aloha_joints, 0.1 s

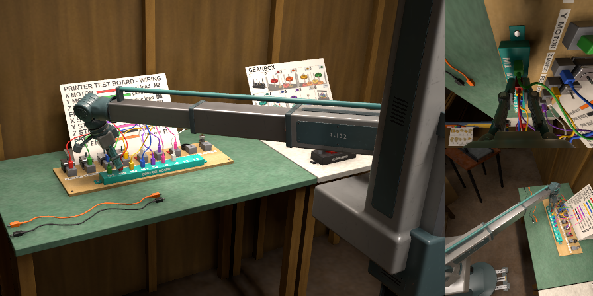R joints -34 83 270 269 -18 -97 124, 866 472 872, -1 -38 -92, 100 0 -1, 15. Torso joints 708. Base. Camera -798 1046 1691, 79 -47 -40, -49 -87 4
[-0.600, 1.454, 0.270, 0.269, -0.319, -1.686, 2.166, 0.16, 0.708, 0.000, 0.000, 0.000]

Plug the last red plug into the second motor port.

[-0.600, 1.440, 0.271, 0.271, -0.315, -1.674, 2.169, 0.08, 0.708, 0.000, 0.000, 0.000]
